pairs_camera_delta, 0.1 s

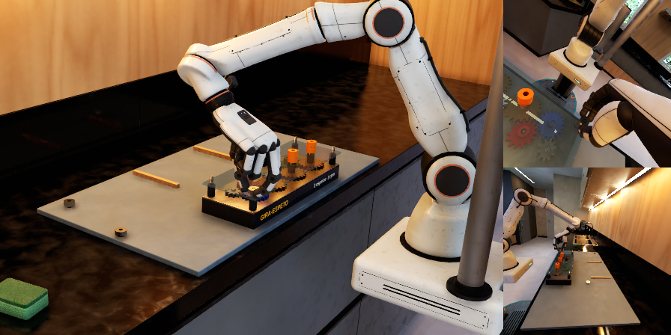R 3 42 1635, -5 93 37, 87 22 -44, 17, tips 20 48 176, 34 87 177, 8 85 177, -15 60 80, -31 59 72. Base. Camera 736, 5 -93 -36

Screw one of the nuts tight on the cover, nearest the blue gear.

position x=+0 y=-1 z=+1 rotation rx=-0.7 ry=-0.1 rz=+0.1 grip=+2 thumb thumb_x=+0 thumb_y=-2 thumb_z=+0 index index_x=+0 index_y=+1 index_z=+0 middle middle_x=+0 middle_y=+1 middle_z=+0 ring ring_x=+0 ring_y=+0 ring_z=+0 little little_x=+1 little_y=+0 little_z=+1 | base forward=+0 left=+0 turn_left=+0.0
